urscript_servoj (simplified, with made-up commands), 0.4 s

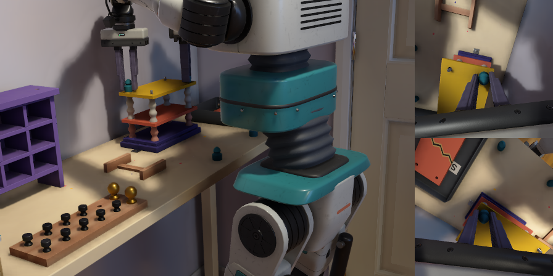R joints 90 36 -86 86 90 -95 -166, 521 -193 185, 0 0 -100, -59 81 0, 26. L joints 106 -5 -120 47 124 -79 165, 572 2 186, 0 0 -100, 86 51 0, 25. Torso joints 394. Base. Camera -673 1049 510, 64 -71 -29, -75 -66 -4
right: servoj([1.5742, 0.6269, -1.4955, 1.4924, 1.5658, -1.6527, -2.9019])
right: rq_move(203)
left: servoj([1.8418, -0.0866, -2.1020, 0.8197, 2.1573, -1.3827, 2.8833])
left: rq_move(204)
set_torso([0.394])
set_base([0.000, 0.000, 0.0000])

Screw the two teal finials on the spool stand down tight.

right: servoj([1.5646, 0.6268, -1.4904, 1.4917, 1.5594, -1.6518, -2.6022])
right: rq_move(255)
left: servoj([1.8190, -0.0782, -2.0616, 0.8203, 2.1084, -1.3932, 2.5905])
left: rq_move(255)
set_torso([0.397])
